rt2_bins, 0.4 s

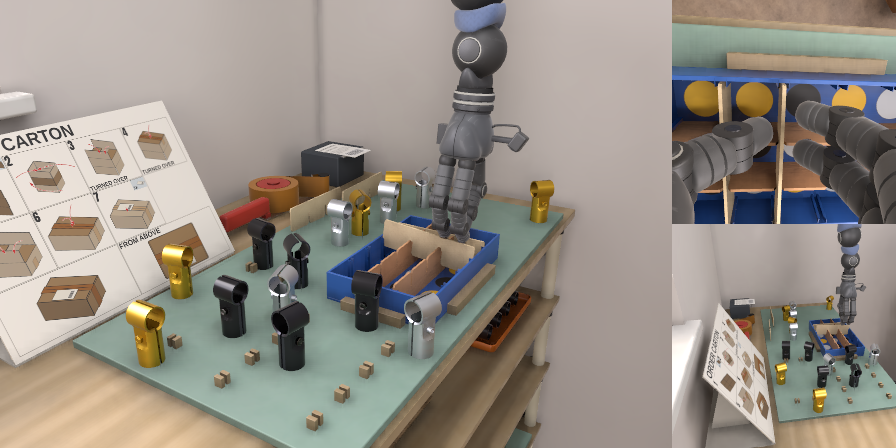R 150 -693 106, 9 0 -100, 99 11 9, 15, tips 0 -20 176, 15 18 178, -15 18 178. Base. Camera 949 -264 470, -70 -60 -38, -65 76 -1

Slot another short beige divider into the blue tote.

0 123 90 132 128 141 129 230 128 128 128 128 128 128 128 128 128 128 128 128
